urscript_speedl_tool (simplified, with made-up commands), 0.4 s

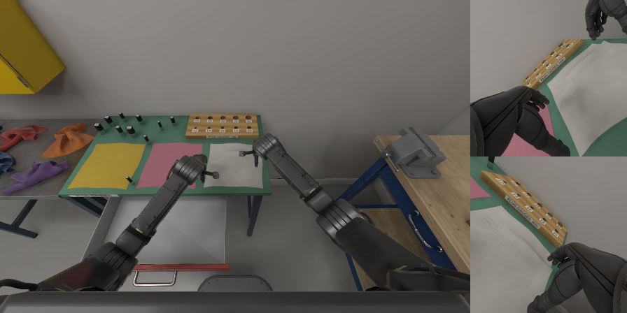R 89 614 478, 0 100 0, 0 0 100, 75, tips 12 -5 105, 18 83 106, 3 83 105, -10 83 102, -23 82 89. L -127 609 401, -1 100 7, 1 7 -100, 75, tips 13 4 105, 17 -83 105, 3 -83 105, -11 -84 102, -23 -83 88. Base. Head 0 52. Camera 1495, 0 79 61, 100 0 0

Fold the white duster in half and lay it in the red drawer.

right: speedl(in_tool([0.000, 0.000, 0.000, 0.00, 0.00, 0.00]), a=5)
right: rq_move(18)
right: set_thumb([0.000, 0.000, 0.000])
right: set_index([0.000, 0.000, 0.000])
right: set_middle([0.000, 0.000, 0.000])
right: set_ring([0.000, 0.000, 0.000])
right: set_little([0.000, 0.000, 0.000])
left: speedl(in_tool([0.049, -0.105, 0.026, -0.10, 0.00, 0.00]), a=5)
left: rq_move(18)
left: set_thumb([0.000, 0.000, 0.000])
left: set_index([0.000, 0.000, 0.000])
left: set_middle([0.000, 0.000, 0.000])
left: set_ring([0.000, 0.000, 0.000])
left: set_little([0.000, 0.000, 0.000])
set_base([0.000, 0.000, 0.000])
set_head([0.00, 0.00])
